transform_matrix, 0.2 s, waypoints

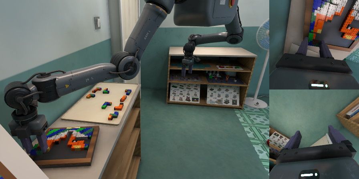R 266 -379 29, 0 0 -100, 0 100 0, 94. L 171 779 62, 0 -1 -100, -64 -76 0, 40. Base. Camera -403 839 481, 67 -62 -40, -69 -72 -2
right matrix: -1.000 0.000 0.000 0.266 0.000 1.000 0.000 -0.379 0.000 0.000 -1.000 0.029; gripper: 0.094
left matrix: 0.764 -0.645 0.001 0.171 -0.645 -0.764 -0.007 0.779 0.005 0.005 -1.000 0.062; gripper: 0.040
base: 0.000 0.000 0.000

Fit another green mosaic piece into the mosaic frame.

left matrix: 0.759 -0.651 0.003 0.171 -0.651 -0.759 0.002 0.781 0.001 -0.003 -1.000 0.061; gripper: 0.029
